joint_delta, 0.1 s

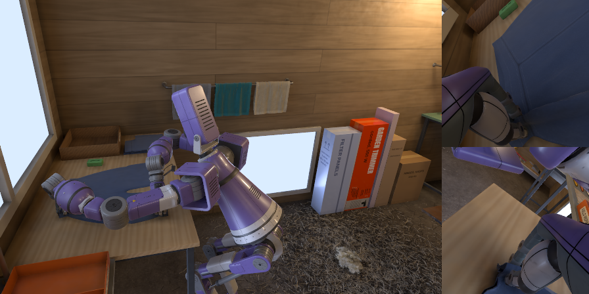R joints 132 -3 -88 109 108 -54 -22, 246 202 26, 0 0 -100, -63 77 0, 0, tips 14 36 124, 21 49 125, 3 50 125, -13 47 122. L joints 116 58 -65 64 99 -70 -46, 647 378 21, 8 7 -99, -70 72 -1, 1, tips 16 -35 125, 21 -52 126, 4 -51 126, -12 -47 122. Torso joints 253. Base. Camera -413 1126 837, 35 -84 -40, -92 -40 2

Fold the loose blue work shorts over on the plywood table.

R518505518497526489497500t505535483i498478489m502490495r500500500 L510497501497498491504499t503462481i498522490m501512494r500499500 B500500500
